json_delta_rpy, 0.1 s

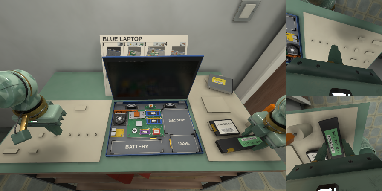R 349 -425 28, 0 0 -100, -99 -14 0, 48. L 360 294 103, 0 0 -100, -1 100 0, 0. Base. Head -1 47. Camera 151 -1 508, 68 -1 -73, -1 -100 0

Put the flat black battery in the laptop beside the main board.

{"right": {"position": {"x": -0.3, "y": -0.1, "z": 1.0}, "grip": 0.34}}
